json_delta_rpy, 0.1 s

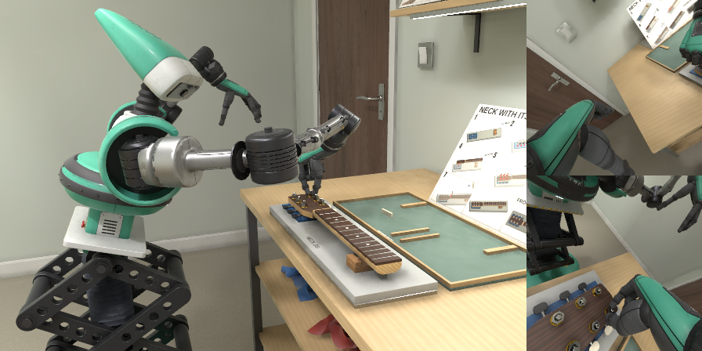R 517 -94 66, 0 -1 -100, -42 91 -1, 1, tips 15 35 124, 16 58 126, 7 44 66, -10 40 59, -21 40 53. L 403 230 224, 0 0 -100, -100 0 0, 96, tips 15 12 123, 21 -106 124, 4 -106 125, -13 -107 122, -28 -104 102. Base. Camera 88 -1277 432, 24 94 -25, 97 -26 -5

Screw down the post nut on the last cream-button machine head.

{"right": {"rotation": {"roll": -0.2, "pitch": 0.2, "yaw": -12.3}, "grip": 0.01, "middle": {"middle_x": 0.0, "middle_y": 0.0, "middle_z": -1.4}, "little": {"little_x": -0.1, "little_y": 0.3, "little_z": -1.0}}}
